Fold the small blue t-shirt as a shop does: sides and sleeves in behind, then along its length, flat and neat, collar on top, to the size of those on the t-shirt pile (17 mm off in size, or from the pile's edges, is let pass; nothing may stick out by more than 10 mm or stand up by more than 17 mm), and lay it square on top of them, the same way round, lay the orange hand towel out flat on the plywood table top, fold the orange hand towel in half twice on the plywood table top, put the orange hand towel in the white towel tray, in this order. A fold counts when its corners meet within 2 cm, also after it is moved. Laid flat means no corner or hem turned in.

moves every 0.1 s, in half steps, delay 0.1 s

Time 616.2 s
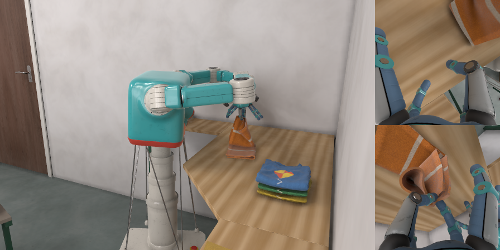C516 R569601625511596527535471589000t500492621i575500622m500504619r416500618e553552539 L580613663495597474480474406044t500529623i596500609m500472623r408500612e541562737

R503480518496496502500 L503498516
R503488518494498502500 L501496516498500500500
R503494520496498502500 L501496516498500502500
R503502522496498502500 L501498516496500502500
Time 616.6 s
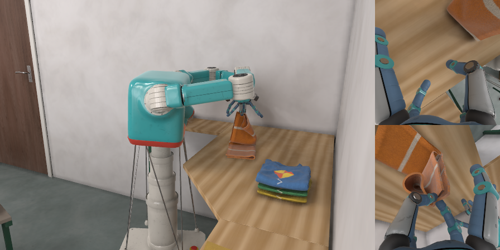C516 R570596628509597524533474591000t500492621i575500622m500504619r416500618e553549544 L581613666494596472480472406044t500529623i596500609m500472623r408500612e539562739

R503508522496498500500 L501498516
R503510520 L501498514498500500500
R501510516498500500500 L501496510
R501506510 L500496506
